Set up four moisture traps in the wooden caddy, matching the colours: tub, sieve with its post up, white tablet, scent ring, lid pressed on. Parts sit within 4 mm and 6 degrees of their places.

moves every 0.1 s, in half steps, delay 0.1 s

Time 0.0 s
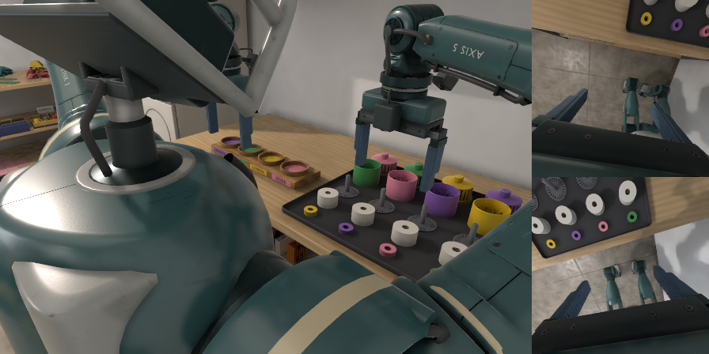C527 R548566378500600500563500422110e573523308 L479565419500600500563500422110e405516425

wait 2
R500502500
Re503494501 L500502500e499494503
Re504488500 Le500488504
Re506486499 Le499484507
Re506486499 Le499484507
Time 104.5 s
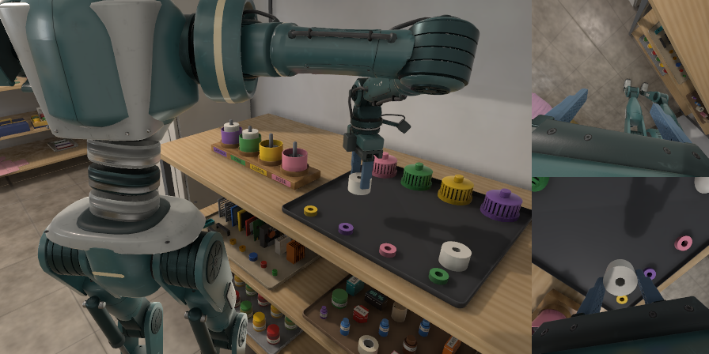C527 R552602445500600501513501401053e556520372 L372565494500600500599500484110e310489457

R437470590
R434468591503500501500
R433468590
R433468590
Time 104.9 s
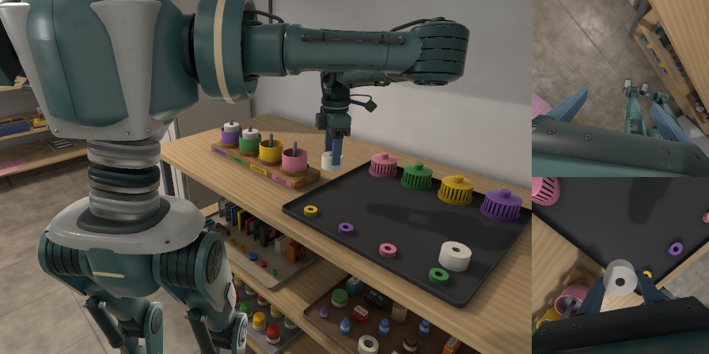C527 R538595464500600501513501401053e564522392 L372565494500600500599500484110e310489457

R436470591
R434470591
R434468591e491488620
R435468589e477482614
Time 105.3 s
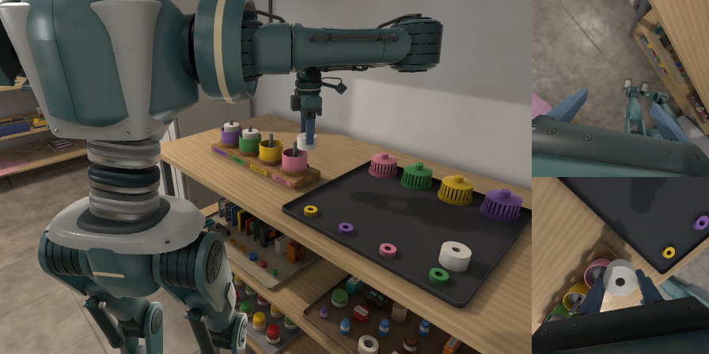C527 R523588483499600501513501401053e566522418 L372565494500600500599500484110e310489457

R434470587
R435474589
R436480591
R439494583
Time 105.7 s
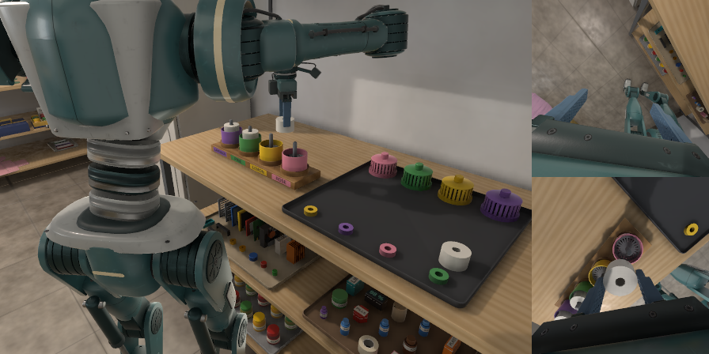C527 R509582502499600501513501401053e559518442 L372565494500600500599500484110e310489457

R455514560
R474528534
R491522513
hold
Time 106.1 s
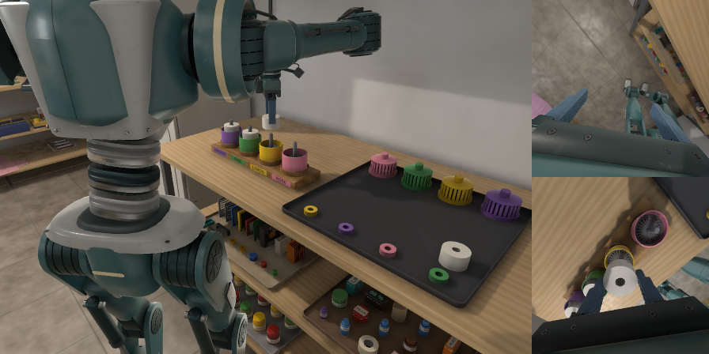C527 R500585513499600501513501401053e551520457 L372565494500600500599500484110e310489457

hold
hold
R501512502
R502526504
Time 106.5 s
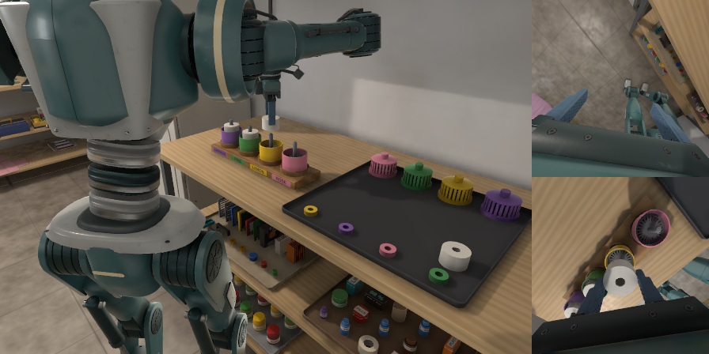C527 R500586513499600501513501401053e551520457 L372565494500600500599500484110e310489457

R501534502499500498500
R500534500
R500534500e497508503
R499534498e497506503
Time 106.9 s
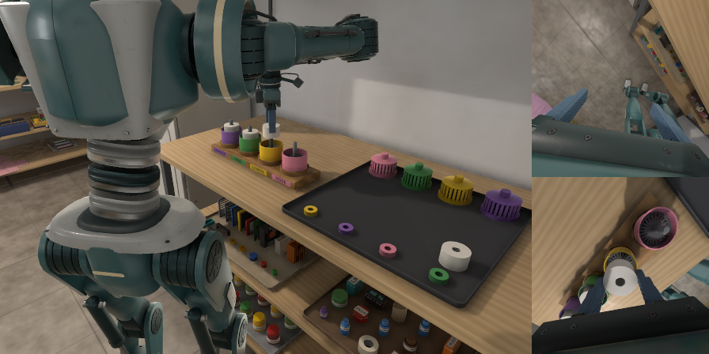C527 R500593514500600501513501401053e550523458 L372565494500600500599500484110e310489457

R500532500
R500532500
R500532500
R499528498
